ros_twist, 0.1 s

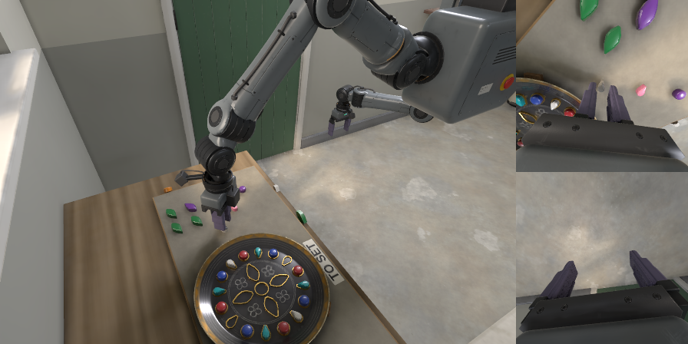R 529 -81 577, 0 0 -100, 0 100 0, 94. L 20 767 830, 0 0 -100, 68 -74 0, 23. Base. Camera -474 922 1410, 68 -36 -64, -47 -88 -1

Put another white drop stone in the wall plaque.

right_twist: {linear: {x: 0.000, y: 0.000, z: 0.000}, angular: {x: 0.00, y: 0.00, z: 0.00}}
right_gripper: {position: 0.094}
left_twist: {linear: {x: -0.002, y: 0.000, z: -0.054}, angular: {x: 0.01, y: 0.00, z: 0.09}}
left_gripper: {position: 0.023}
cmd_vel: {linear: {x: 0.000, y: 0.000}, angular: {z: 0.00}}
